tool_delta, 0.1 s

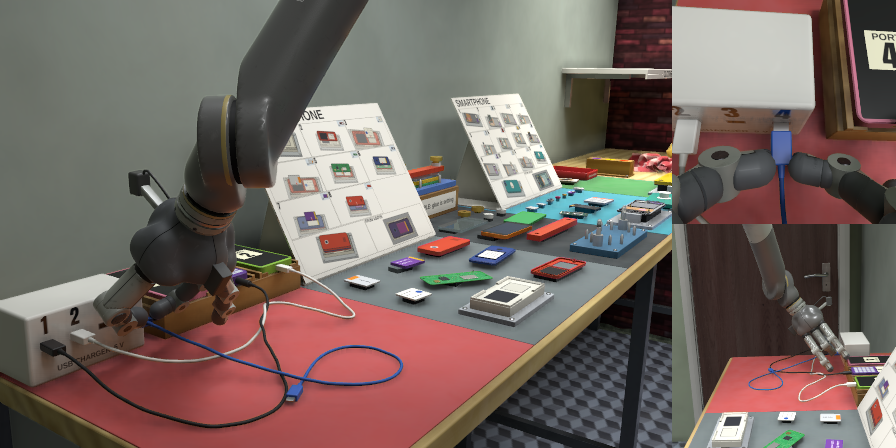R -219 289 771, -46 79 40, 62 -3 78, 8, tips 0 -18 158, 30 94 176, 0 13 161, -30 94 176. Camera 1161, 0 22 98, 100 -1 0

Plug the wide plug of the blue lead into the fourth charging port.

R504499503500500500492t500515490i500501500m500475484r500501500
